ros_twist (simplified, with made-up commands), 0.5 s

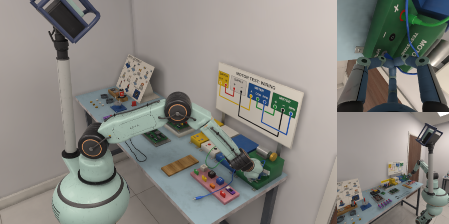R 634 -351 68, 71 5 -70, 71 -4 71, 1, tips 0 -5 129, 9 4 134, -9 4 133. Base. Camera -311 -998 998, 48 73 -48, 83 -56 -2

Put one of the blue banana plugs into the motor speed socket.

twist: {linear: {x: -0.001, y: -0.001, z: -0.015}, angular: {x: 0.00, y: 0.00, z: 0.00}}
gripper: {position: 0.009}
thumb: {thumb_x: 0.000, thumb_y: 0.000, thumb_z: 0.000}
index: {index_x: 0.000, index_y: 0.000, index_z: 0.000}
middle: {middle_x: 0.000, middle_y: 0.000, middle_z: 0.000}
cmd_vel: {linear: {x: 0.000, y: 0.000}, angular: {z: 0.000}}
